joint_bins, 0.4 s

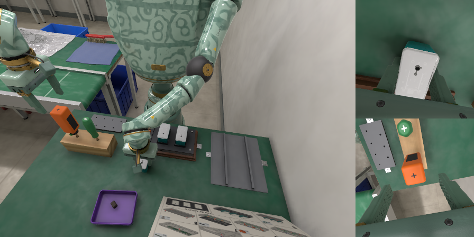R joints 112 65 -123 120 -116 86 -55, 378 -311 272, 1 -1 -100, 99 -11 1, 75. L joints 47 -12 -62 40 62 -91 66, 455 -39 26, -1 -1 -100, -14 -99 1, 42. Torso joints 450. Base. Camera 736 70 636, -64 3 -76, -2 100 5

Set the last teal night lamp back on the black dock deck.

128 128 128 128 128 128 128 173 126 142 140 184 147 72 166 74 128 128 128 128
